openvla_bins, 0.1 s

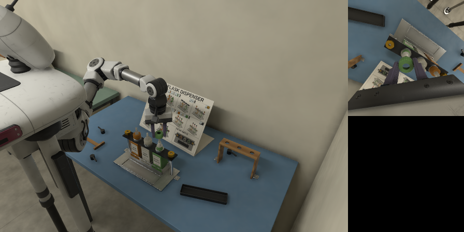R -65 78 1021, 0 83 56, -99 9 -13, 36. Base. Camera 852, -1 -83 -56

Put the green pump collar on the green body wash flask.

128 134 132 128 128 128 73 128 128 128
